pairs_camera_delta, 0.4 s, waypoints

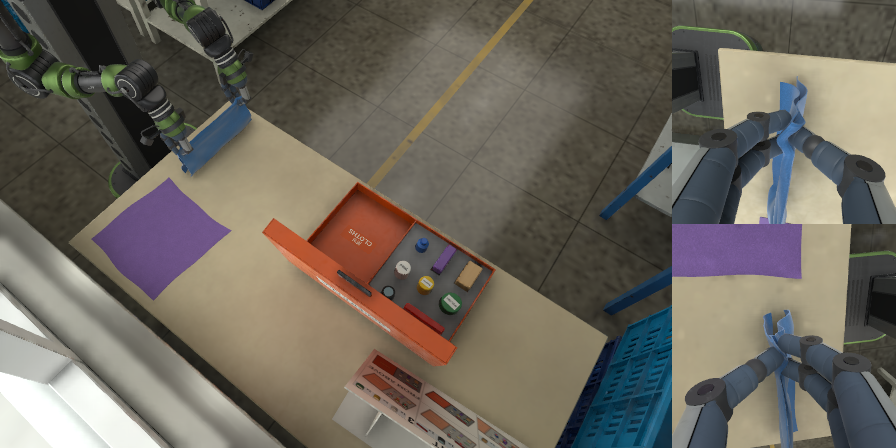R -432 -209 1285, -7 41 91, -79 -58 20, 0, tips 0 -9 145, 12 4 147, -12 2 147. L -293 -369 1370, -7 41 91, 79 58 -20, 0, tips 0 10 145, 12 -3 147, -12 -1 147. Base. Camera 1964, 1 -46 -89

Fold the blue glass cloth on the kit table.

R: position x=+24 y=+30 z=+15 rotation rx=+2.6 ry=-3.7 rz=+1.9 thumb thumb_x=+0 thumb_y=+22 thumb_z=-12 index index_x=+0 index_y=-17 index_z=-9 middle middle_x=+0 middle_y=-18 middle_z=-10 | L: position x=+26 y=+28 z=+15 rotation rx=+2.8 ry=-3.5 rz=+1.8 thumb thumb_x=+0 thumb_y=-22 thumb_z=-11 index index_x=+0 index_y=+17 index_z=-9 middle middle_x=+0 middle_y=+18 middle_z=-9 | base forward=+0 left=+0 turn_left=+0.0
